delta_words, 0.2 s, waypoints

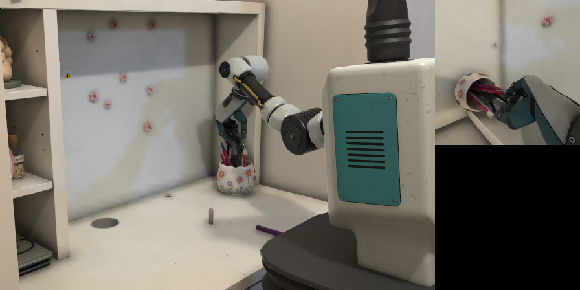R 58 344 1559, 30 84 45, -95 32 4, 15, tips 22 25 125, 21 67 126, 5 43 114, -10 38 106, -21 42 98. Camera 513, 0 23 97, 100 -1 0

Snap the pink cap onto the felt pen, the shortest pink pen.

R left 16 up 32 near 22 tipaway 0 close 1t500500500i499501500m500500500r500501500l500500500
